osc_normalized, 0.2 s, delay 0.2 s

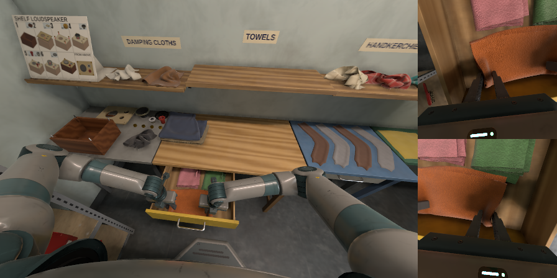R 347 25 681, 0 11 -99, -1 -99 -11, 29. L 348 236 680, 0 -11 -99, -1 -99 11, 29. Base. Camera 134 9 1487, 67 7 -74, 10 -100 0

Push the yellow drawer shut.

[0.000, -0.022, 0.030, -0.025, 0.006, -0.001, 0.41, 0.001, 0.020, 0.033, 0.022, -0.005, 0.000, 0.40, 0.000, 0.000, 0.000]
